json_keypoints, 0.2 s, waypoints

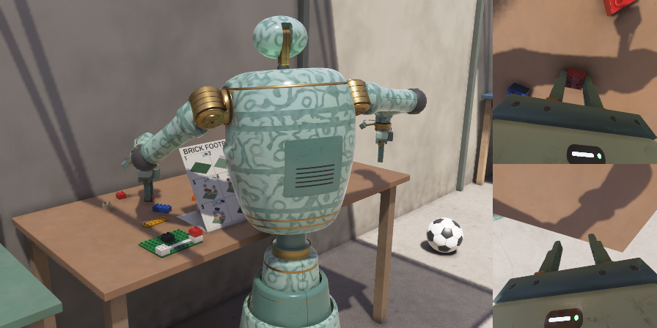R 419 -606 108, -1 0 -100, 81 -58 -1, 51. L 544 366 19, -1 1 -100, 92 -40 -1, 31. Base. Camera -1367 626 692, 91 -32 -28, -33 -94 -1
{"right": {"points": [420.2, -606.1, 228.2, 390.7, -585.0, 108.5, 447.9, -626.3, 108.0]}, "left": {"points": [544.8, 364.9, 139.4, 567.2, 355.5, 19.1, 521.0, 375.9, 19.6]}, "base": [0.0, 0.0, 0.000]}

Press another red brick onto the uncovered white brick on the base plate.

{"right": {"points": [420.3, -605.9, 228.2, 390.9, -584.9, 108.5, 448.1, -626.1, 107.9]}, "left": {"points": [544.7, 365.0, 138.7, 563.2, 357.4, 18.6, 525.2, 374.2, 18.9]}}
